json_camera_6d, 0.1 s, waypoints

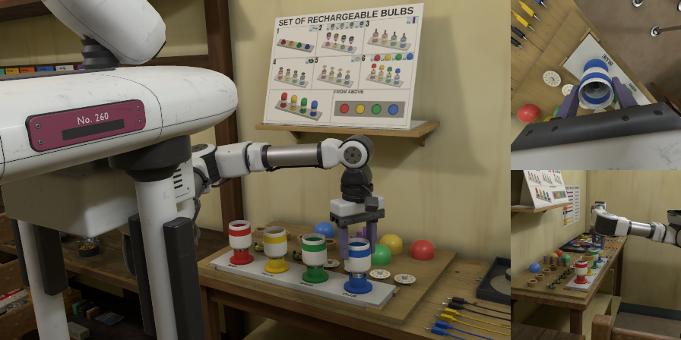R 226 178 1144, 6 97 23, -92 14 -36, 57. Base. Camera 1378, -6 -97 -23
{"arm": {"position": [0.226, 0.178, 1.144], "rotation": [0.380, 0.194, -0.904, -0.923, 0.142, -0.357], "gripper": 0.057}, "base": [0.000, 0.000, 0.000]}

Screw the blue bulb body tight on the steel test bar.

{"arm": {"position": [0.227, 0.179, 1.146], "rotation": [-0.265, 0.237, -0.934, -0.962, -0.004, 0.272], "gripper": 0.054}, "base": [0.000, 0.000, 0.000]}
